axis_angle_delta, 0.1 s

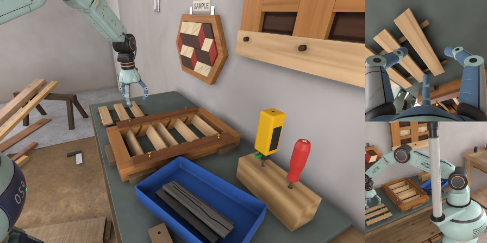R 460 439 840, 4 -1 -100, 49 -87 2, 84, tips 0 -50 146, 43 25 146, -43 25 146. Base. Camera 268 -468 1207, 39 79 -47, 90 -44 0

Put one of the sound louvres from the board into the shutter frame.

position: -0.1 0.0 -0.6; gripper: 8.4; thumb: 0.0 0.0 0.0; index: 0.0 0.0 0.0; middle: -0.1 0.0 0.0
